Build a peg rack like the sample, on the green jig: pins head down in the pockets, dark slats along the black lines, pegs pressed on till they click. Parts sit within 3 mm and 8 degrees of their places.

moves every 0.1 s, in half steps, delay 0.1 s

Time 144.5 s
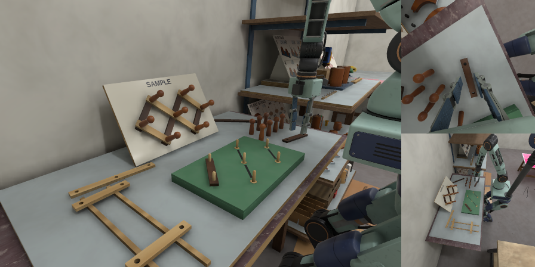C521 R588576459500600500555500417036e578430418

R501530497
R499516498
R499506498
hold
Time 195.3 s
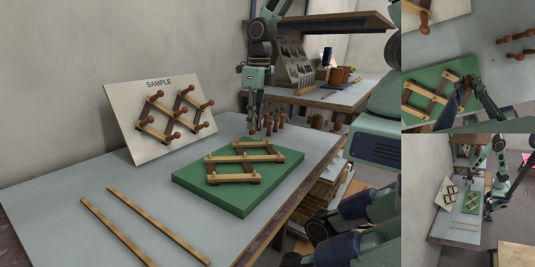C521 R538563430500600501566499575019e578423397

R443490406
R443490406
R445490405
R445490405
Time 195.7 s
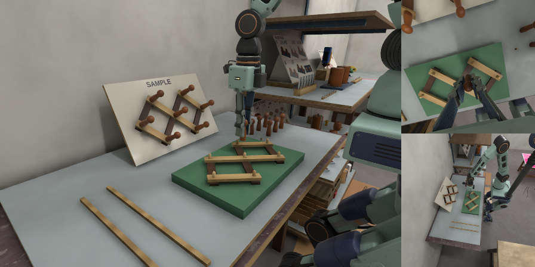C521 R526561409500600501566499575019e576423388

R446490406
R444490407
R444492407
R445498409
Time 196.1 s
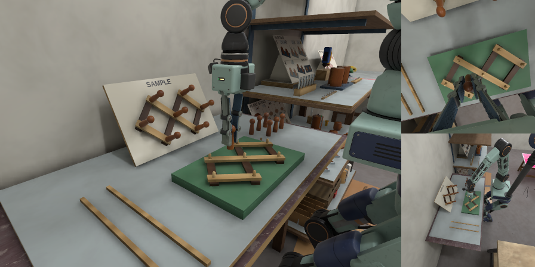C521 R514558389500600501566499575019e572424381

R457508423
R470520448
R484524475
R495518492
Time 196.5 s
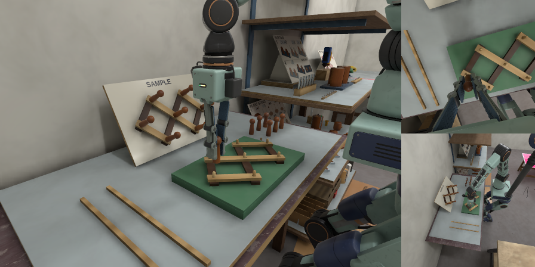C521 R504560373500600501566499575019e565428374

R499510498
hold
R501502502
hold
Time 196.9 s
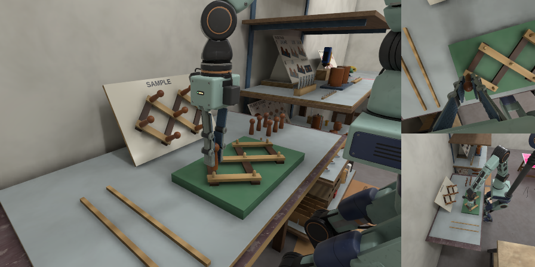C521 R503563372500600500566500575019e563429374

hold
hold
R500504500
R498508501
R498512501
